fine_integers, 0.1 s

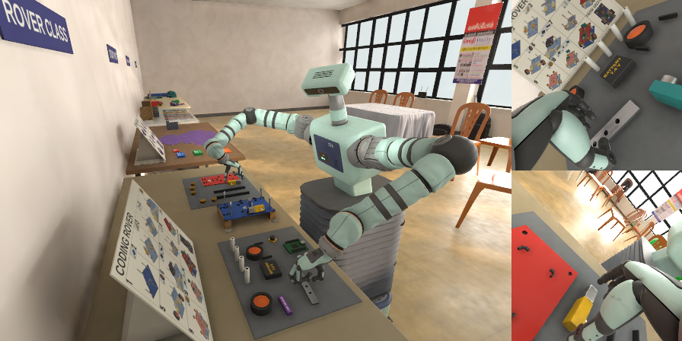R 467 -324 33, 0 1 -100, -100 7 0, 54, tips 12 -6 104, 12 84 105, 6 37 62. L 476 428 15, 0 0 -100, -99 12 0, 19, tips 14 -18 91, 14 -61 91, 5 -37 63. Base. Camera 793 921 560, -31 -88 -35, -94 34 -1
46676,-32413,3347,-21451,22900,96,5402,1215,-601,10410,1249,8425,10505,559,3698,6196,47570,42759,1540,20804,-23525,28,1867,1356,-1766,9051,1392,-6135,9120,518,-3653,6251,0,0,0

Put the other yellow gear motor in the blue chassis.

46715,-32389,2210,-21453,22888,89,5306,1219,-400,10412,1252,8223,10506,561,3670,6148,47577,42686,149,20803,-23528,26,1876,1405,-1675,9052,1390,-6140,9115,515,-3583,6242,-3,15,3
